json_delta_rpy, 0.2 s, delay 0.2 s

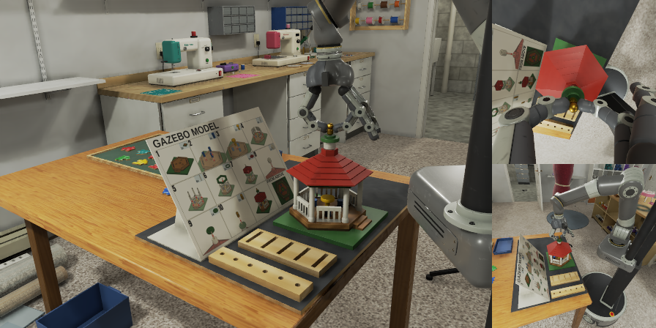R 440 260 254, -2 -5 -100, -35 -93 5, 11, tips 0 -19 157, 30 105 171, 0 15 160, -30 105 171. Base. Camera -574 468 527, 94 1 -33, -1 -100 -4

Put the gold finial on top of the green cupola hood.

{"arm": {"thumb": {"thumb_x": 0.0, "thumb_y": -2.1, "thumb_z": 0.1}, "middle": {"middle_x": 0.0, "middle_y": 4.4, "middle_z": 1.5}}}
